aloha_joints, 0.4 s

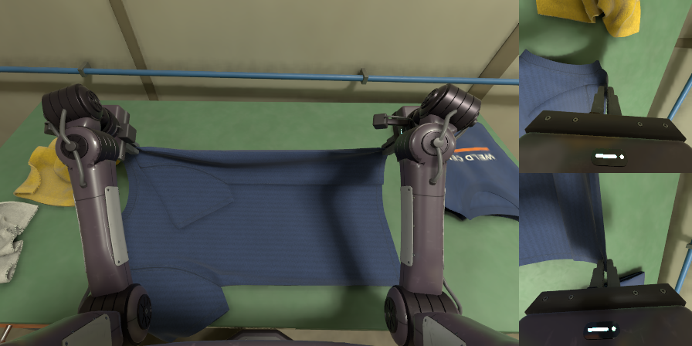R joints 21 7 5 106 31 -105 56, 568 -321 932, 41 0 -91, 91 0 41, 5. L joints 21 1 12 107 10 -104 -111, 570 317 933, 41 0 -91, 91 0 41, 5. Torso joints 693. Base. Head 0 52. Camera 130 0 1397, 61 0 -79, 0 -100 0
[0.364, 0.024, 0.205, 1.872, 0.170, -1.815, -1.936, 0.04, 0.364, 0.125, 0.089, 1.856, 0.536, -1.838, 0.972, 0.04, 0.693, 0.000, 0.000, 0.000, 0.000, 0.907]

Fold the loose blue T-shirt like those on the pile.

[0.472, 0.062, 0.156, 1.631, 0.157, -1.787, -1.889, 0.06, 0.487, 0.131, 0.055, 1.603, 0.515, -1.810, 0.999, 0.06, 0.693, 0.000, 0.000, 0.000, 0.000, 0.907]
